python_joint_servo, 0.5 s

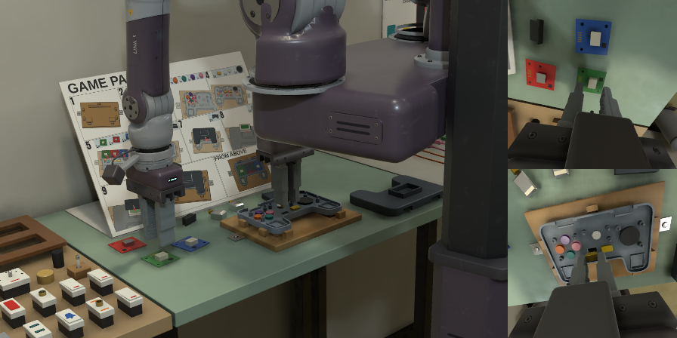R joints -27 39 45 107 2 -12 38, 277 -82 59, 0 -1 -100, -23 -97 1, 17. L joints -6 31 64 77 3 7 -95, 366 154 48, 0 -1 -100, -99 14 0, 28. Torso joints 807. Base. Camera -493 961 546, 60 -74 -32, -78 -62 -4
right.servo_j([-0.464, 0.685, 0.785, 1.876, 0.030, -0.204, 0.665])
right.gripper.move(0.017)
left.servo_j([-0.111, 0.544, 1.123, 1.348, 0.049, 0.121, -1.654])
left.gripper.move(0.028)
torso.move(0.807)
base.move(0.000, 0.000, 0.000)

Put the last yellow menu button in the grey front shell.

right.servo_j([-0.462, 0.696, 0.790, 1.867, 0.009, -0.213, 0.684])
right.gripper.move(0.010)
left.servo_j([-0.113, 0.583, 1.119, 1.324, 0.018, 0.111, -1.621])
base.move(0.000, 0.000, 0.001)
